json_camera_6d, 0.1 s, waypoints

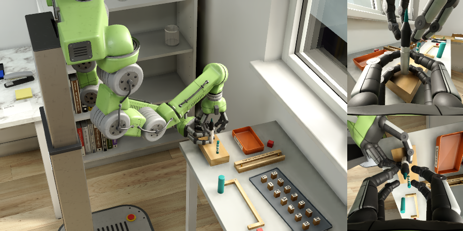R 153 47 1979, 1 79 62, 98 -11 13, 26, tips 18 -21 147, 18 21 147, -18 21 147, -18 -21 147. L 148 83 2032, 81 36 -46, -59 50 -64, 12, tips 19 14 145, 18 -14 146, -18 -15 146, -18 14 145. Base. Camera 1382, -1 -79 -61
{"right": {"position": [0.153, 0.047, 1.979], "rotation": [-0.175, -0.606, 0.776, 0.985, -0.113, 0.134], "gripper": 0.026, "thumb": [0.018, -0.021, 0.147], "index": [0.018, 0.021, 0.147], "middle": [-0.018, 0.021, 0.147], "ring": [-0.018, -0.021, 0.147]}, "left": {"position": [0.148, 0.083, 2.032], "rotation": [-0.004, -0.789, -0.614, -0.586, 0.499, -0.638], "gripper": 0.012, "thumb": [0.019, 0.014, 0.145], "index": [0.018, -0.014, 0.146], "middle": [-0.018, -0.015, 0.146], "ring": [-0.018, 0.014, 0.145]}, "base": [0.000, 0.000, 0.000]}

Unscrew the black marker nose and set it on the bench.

{"right": {"position": [0.153, 0.047, 1.979], "rotation": [-0.131, -0.610, 0.782, 0.991, -0.085, 0.100], "gripper": 0.025, "thumb": [0.018, -0.021, 0.147], "index": [0.018, 0.020, 0.146], "middle": [-0.018, 0.019, 0.146], "ring": [-0.018, -0.019, 0.146]}, "left": {"position": [0.148, 0.083, 2.032], "rotation": [0.003, -0.793, -0.609, -0.580, 0.495, -0.647], "gripper": 0.000, "thumb": [0.019, -0.015, 0.128], "index": [0.018, 0.027, 0.118], "middle": [-0.018, 0.027, 0.119], "ring": [-0.019, -0.028, 0.115]}, "base": [0.000, 0.000, 0.000]}
